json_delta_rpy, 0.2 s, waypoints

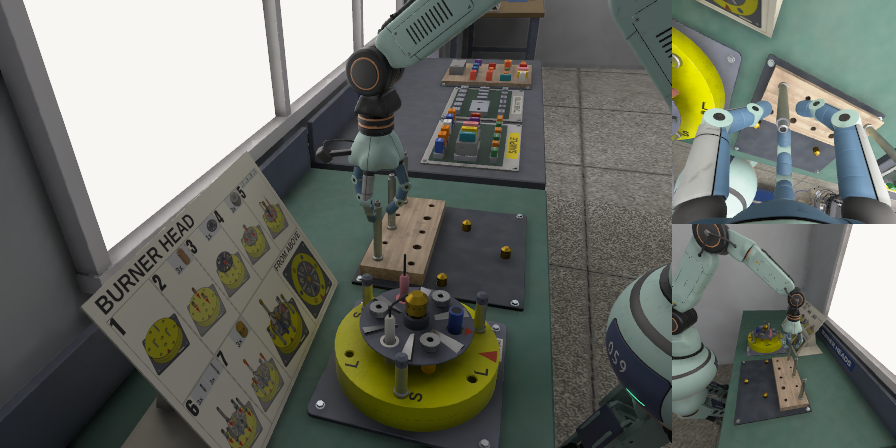R 417 -275 994, 0 0 -100, -46 -89 0, 33, tips 0 -24 146, 21 12 147, -21 12 147. Base. Camera 542 529 1448, -5 -86 -51, -99 9 -5

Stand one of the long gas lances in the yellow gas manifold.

{"arm": {"position": {"x": -0.6, "y": 0.7, "z": -15.0}, "rotation": {"roll": 0.0, "pitch": -0.1, "yaw": 0.0}, "thumb": {"thumb_x": 0.0, "thumb_y": -0.4, "thumb_z": -0.1}, "index": {"index_x": -0.1, "index_y": -0.1, "index_z": 0.0}, "middle": {"middle_x": 0.1, "middle_y": 0.0, "middle_z": 0.0}}}
